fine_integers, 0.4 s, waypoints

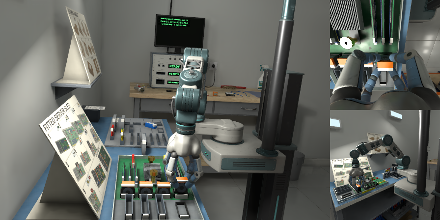R 340 413 62, 0 0 -100, -71 71 0, 37, tips 0 -29 156, 29 0 157, 0 28 157, -28 0 157. Base. Camera 513 1277 486, -12 -97 -22, -99 11 7
34020,41336,6163,11996,-29020,31,3747,0,-2873,15618,2924,0,15663,0,2774,15695,-2792,0,15675,0,0,0

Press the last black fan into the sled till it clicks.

34020,41336,4963,11896,-29068,30,2276,0,-567,14412,-543,0,13766,0,-765,13540,651,0,13641,23,0,-4
